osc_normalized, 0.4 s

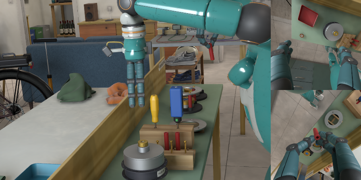R 236 -267 335, -8 -1 -100, 85 52 -7, 3, tips 0 -10 145, 12 15 147, -12 6 143. L 477 402 330, -1 0 -100, 0 -100 0, 126, tips 0 75 145, 12 -74 147, -12 -74 147. Base. Camera 385 1495 637, 9 -96 -26, -100 -7 -7

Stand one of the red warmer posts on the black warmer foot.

[-0.050, -0.295, -0.065, -0.008, 0.033, -0.088, 1.00, 0.000, 0.000, 0.000, 0.000, 0.000, 0.000, 0.000, 0.000, 0.000, 0.000, 0.000, 0.000, 0.000, 0.000, 0.000, -1.00, 0.000, 0.000, 0.000, 0.000, 0.000, 0.000, 0.000, 0.000, 0.000, 0.000, 0.000, 0.000]
